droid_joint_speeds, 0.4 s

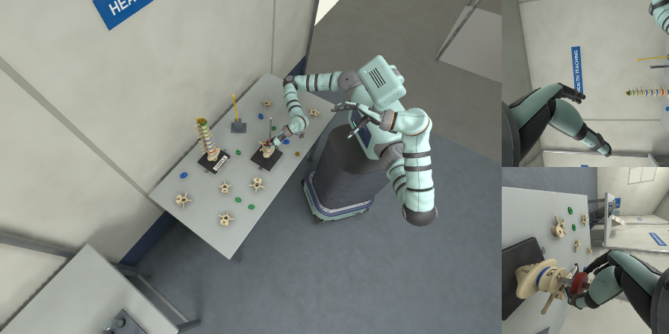R joints 69 49 -62 125 56 -110 65, 527 -127 879, 42 -49 -77, 77 64 1, 29, tips 13 11 105, 13 67 105, 5 38 53. L joints 119 88 -30 119 122 -85 23, 382 162 1367, 83 -5 -56, -23 88 -42, 81, tips 13 10 103, 18 -89 104, 3 -90 105. Torso joints 179. Base. Camera 770 598 2056, -8 -46 -89, -97 24 -4

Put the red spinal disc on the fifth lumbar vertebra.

[-0.14, -0.05, -0.12, -0.10, -0.30, 0.18, -0.04, 0.83, 0.000, 0.000, 0.000, 0.000, 0.000, 0.000, 0.000, 0.000, 0.000, 0.00, 0.00, 0.00, 0.00, 0.00, 0.00, 0.00, 0.00, 0.000, 0.000, 0.000, 0.000, 0.000, 0.000, 0.000, 0.000, 0.000, 0.000, 0.000, 0.000, 0.000]
